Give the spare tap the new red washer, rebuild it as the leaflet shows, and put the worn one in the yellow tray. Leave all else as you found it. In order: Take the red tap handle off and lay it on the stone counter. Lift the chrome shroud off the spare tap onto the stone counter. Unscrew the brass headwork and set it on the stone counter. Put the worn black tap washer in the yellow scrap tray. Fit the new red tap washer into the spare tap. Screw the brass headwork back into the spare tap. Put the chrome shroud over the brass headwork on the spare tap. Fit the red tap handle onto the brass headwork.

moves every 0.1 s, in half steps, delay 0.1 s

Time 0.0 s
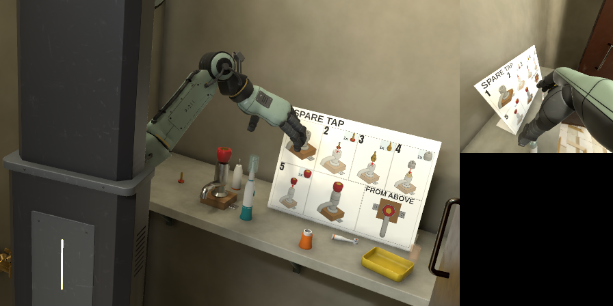C521 R546623614523583552593498463115t519487648i527625649m505626650r484626645e454632546

hold
R500494500
R500482500e500482500
R500468500e499464499
R500454500e501456501
R500446500e507458507
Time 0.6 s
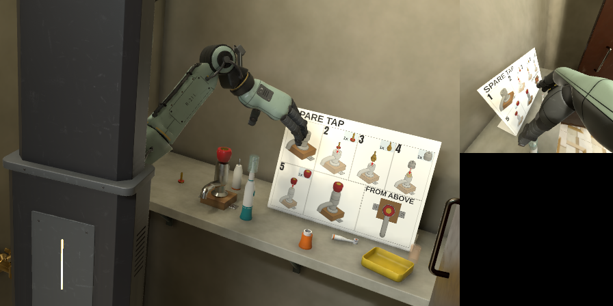C521 R546618614522583552593498463115t519487648i527625649m505626650r484626645e454628546

R500450500e504458504
R500460500e500458500
R500462500e499460499
R500460500e500460500
R500468500e494458494
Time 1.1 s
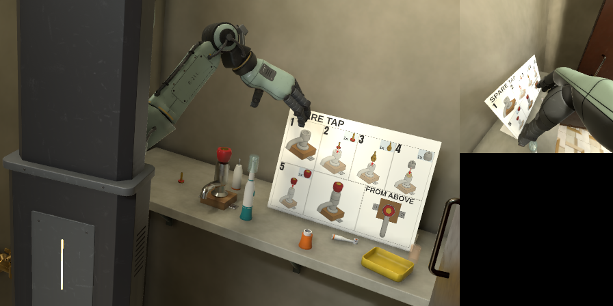C521 R546605614522583552593498463115t519487648i527625649m505626650r484626645e455616547

R500484500e491470492
hold
hold
R500498500
hold
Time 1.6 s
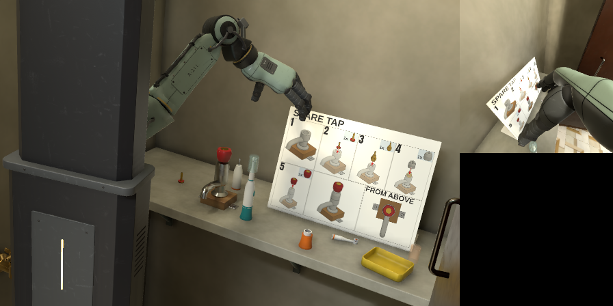C521 R546602614522583552593498463115t519487648i527625649m505626650r484626645e454610546

hold
Ri499500500m500497500
Ri497500500m500477497r500485501
Ri495500500m501444479r500454492
Ri494500499m502435451r502428461
Rm502455447r503441441
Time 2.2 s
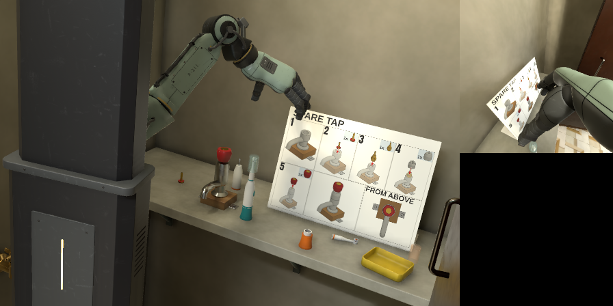C521 R546602614523583552593498463105t519487648i524625649m505598645r484606646e454610546

Rm502483463r503471449
hold
Rm500499495r500499492
Rt500501500i499501500r500501494
R499502501500494500500t500504501i499497500m500500499r500501496
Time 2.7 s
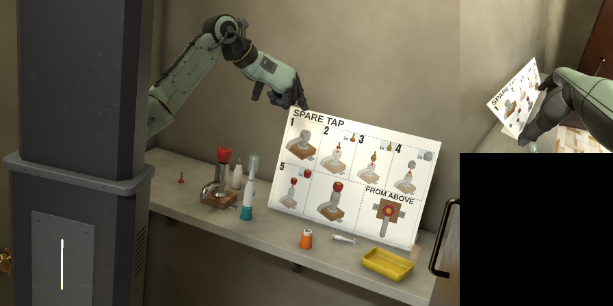C521 R546602614523583552593498463080t520487647i520620650m508553590r487547584e454610546

R496504501499488499500t500507501i499494500
R492508503496480499500t500509501i500491500
R489512503493470499500t500510501i500491500
R487514504494466497500t500511500i500490500
R487514507494464497500t500511500i500490500
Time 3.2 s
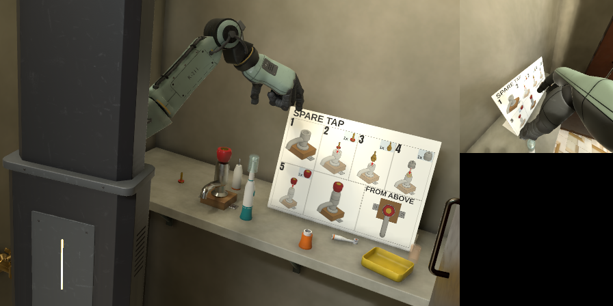C521 R544604615515584552597496478065t520497649i520610650m508552590r487548580e451610545

R487514507493464499500t500510500i500490500
R489514506493464499500t500509500i500496500
R487514507494462497500t500503500i500497500
R486514506494462497500t500502500
R486514506493464499500t500503500
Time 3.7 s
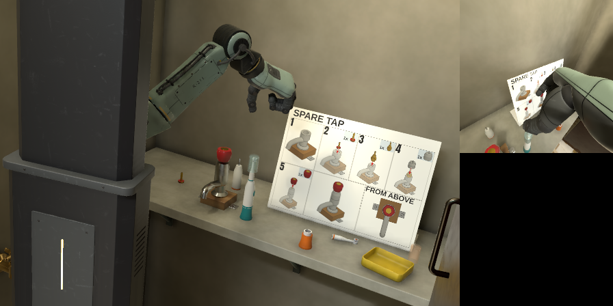C521 R540608617499587549599494513045t520512649i519599650m508552590r487548580e449610545

R487514507493464499500t500507499i501493499m500500499r500500499
R487514507493464499500t500499500i500500499m500500501
R487514507493464499500t499500500i500501500m500500501
R486514509493462499500
R486514509494462497500t500501500r500500501
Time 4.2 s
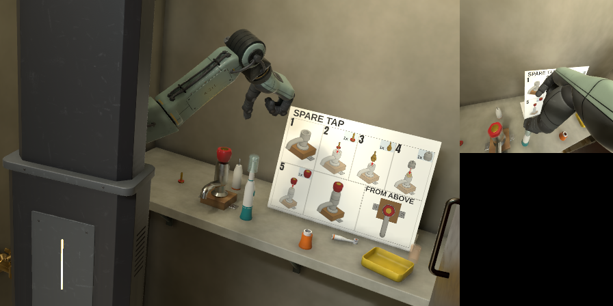C521 R535612618485591540588494546042t520514649i520596649m508552590r487548579e454610548

R486514509494464497500m500500499
R486514509494464497500
R486516509493464496500
R485516507494464494500
R483514509497464492500
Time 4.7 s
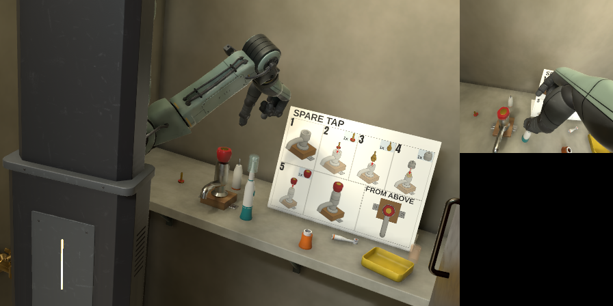C521 R531616620476593527566495575042t520514649i520597650m508552589r487548580e460611551

R483514509497464489500
R482514507498464487500
R482512507500466486500
R483514506501468484500
R483514506504468482500
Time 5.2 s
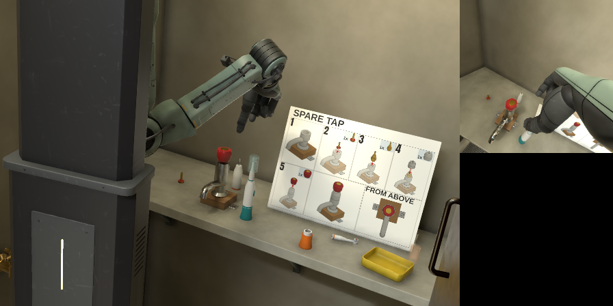C521 R527620622480597517537492593042t520514649i520597650m508552589r487548580e463610552

R482514505504468479500
R482514505505470477500
R482514505507472479500
R482512505507472479500
R483512503508472477500
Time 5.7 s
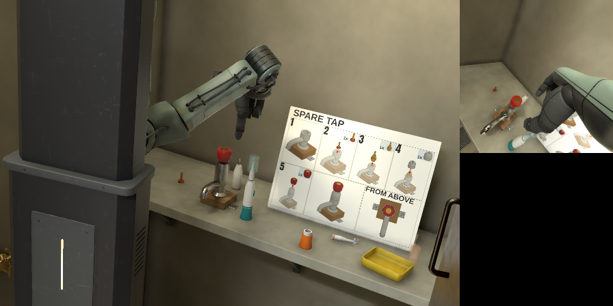C521 R522624623495598517506484598042t520514649i520597650m508552589r487548580e459611550

R483514503508472477500
R483514503508472477500
R483514503508472477500
R483514503508472477500
R483514503508472477500
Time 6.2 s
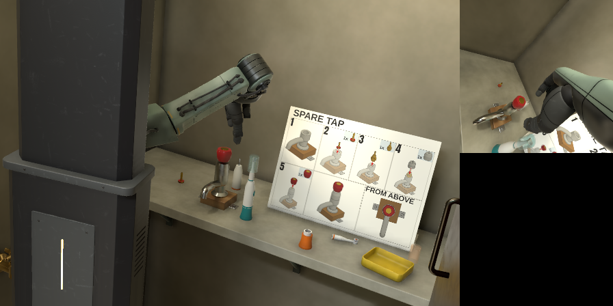C521 R518628625511596525475479594042t520514649i520597650m508552589r487548580e453610548

R483514503508472477500
R483514503508472477500
R486514503508472477500
R484514502508470477500
R484516502505472477500
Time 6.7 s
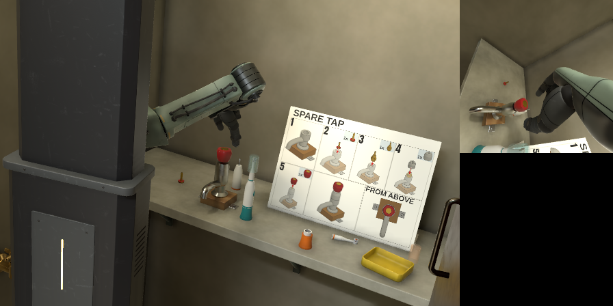C521 R514632626524590537446481582042t520514649i520597650m508552589r487548580e449610545

R486516503507472479500
R486514503508472477500
R484514502508472477500
R484514502507472479500
R487514502505476480500
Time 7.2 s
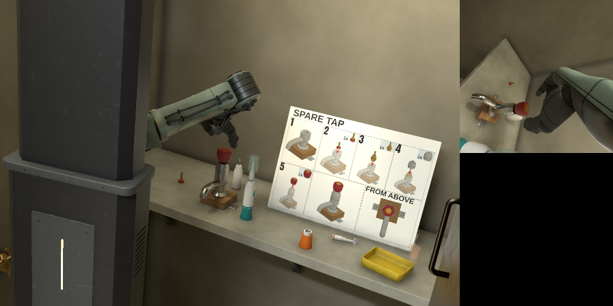C521 R510636627532580552421492561042t520514649i520597650m508552589r487548580e445610543

R490512502504480484500
R493508502504486490500
R497502500503492494500
hold
R500500500
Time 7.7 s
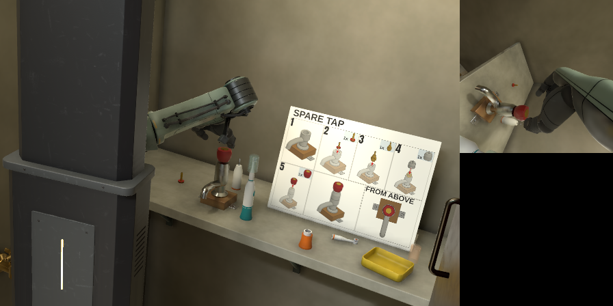C521 R508638628533574559413500549042t520514649i520597650m508552589r487548580e444609543

hold
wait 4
R501504504499506501500
R504510510497512503500
R504512513496516504500
R504512513494518506500
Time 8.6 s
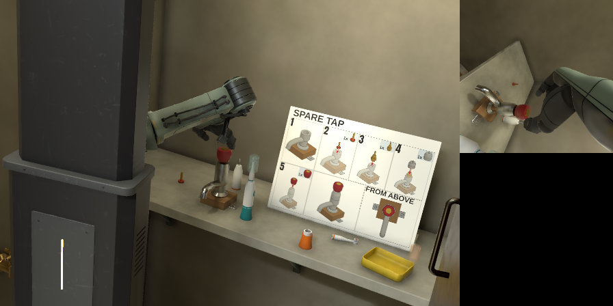C521 R509639629534575556415499553042t520514649i520597650m508552589r487548580e444609542

R504512513494518506500
R504512513494518506500
R504512513494518506500
R504512513494518503500
R504512513494518503500
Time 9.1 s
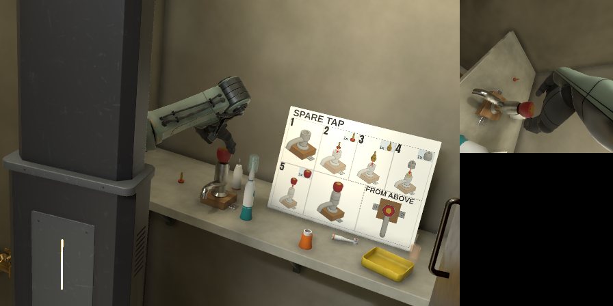C521 R511642632539580546425498567042t520514649i520597650m508552589r487548580e445609541

R504512513496518504500
R506512514496518504500
R506512514496516504500
R506512514494516506500
R504512513494518506500
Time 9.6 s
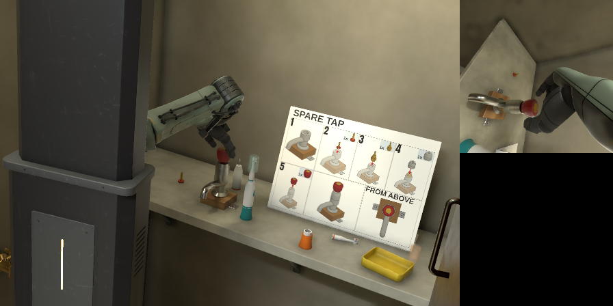C521 R512646635542584534438499578042t520514649i520597650m508552589r487548580e446609540

R506510511496516504500
R503508508497512503500
R503504506
hold
hold
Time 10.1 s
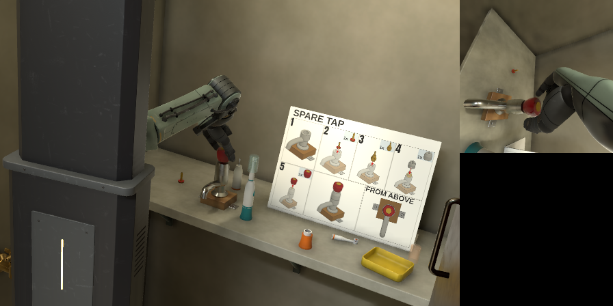C521 R514649638543587526448500585042t520514649i520597650m508552589r487548580e448610540

hold
Rt500503500i500497500
Rt500505500i500495500
Ri500495500
Rt500504500i500495500
Rt500504500i500495500
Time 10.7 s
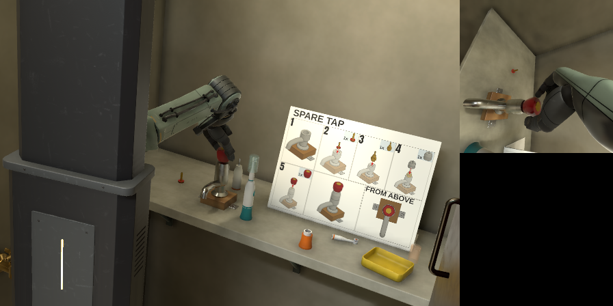C521 R514649638543587526448500585035t520519649i520593650m508552589r487548580e448610540

Rt500504500i500495500
Rt500504500i500495500
Rt500504500i500495500
Rt500500499i500495500
Rt500499500i500495500
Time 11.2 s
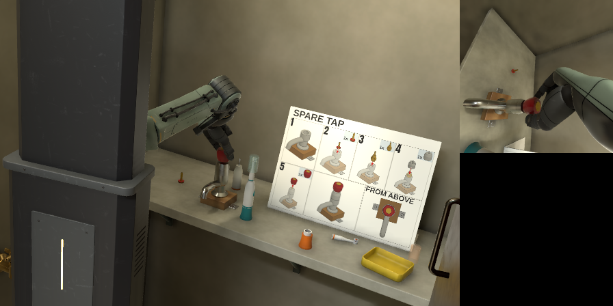C521 R514649638543587526448500585027t519523649i520585650m508552589r487548580e448610540

Rt500501500i500499500
Rt502521496i503481495m500500499r500500498
Rt504541488i507463486m500500496r500500496
Rt506554478i510451475
R497492497m500500496r500500496
R497480497t506554477i494454475m500500496r500500497
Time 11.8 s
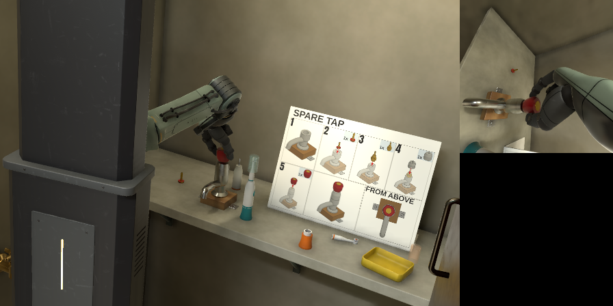C521 R514649638543587526448500585021t520526649i535579650m508552586r487548577e448610540

R501460504t512552477m500500496r500500497
R504454507i508452476m500500496r500500497
R503466523500506500500t512550478i509449475m500500496r500501497
R501484554500518500500t511548479i509447474r500501497
R498504579500526500500t509546480m500500497r500501497
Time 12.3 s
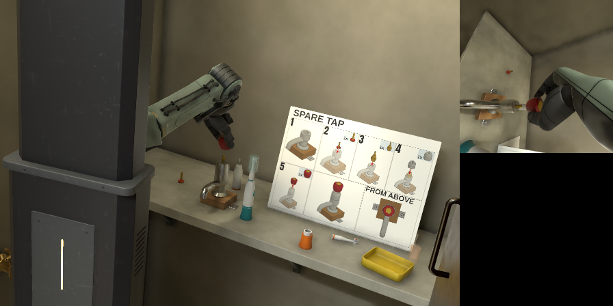C521 R514641639543587525450500586019t519530647i520585649m508553580r487549572e450610542

R498520593500528500500
R500536595500528500500m500501498r500501498
R500550589503528500500
R500562578503524500500
R498572568501522499500t505547480m500501499r500502499
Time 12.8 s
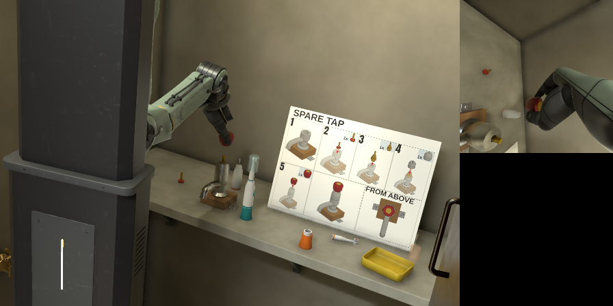C521 R514648663548587512474501597020t521530648i520585649m508553576r487550568e459611553

R498576562501520499500
R499580561503518500500
R499578558503518500500
R499576552503516500500
R499566535503510500500
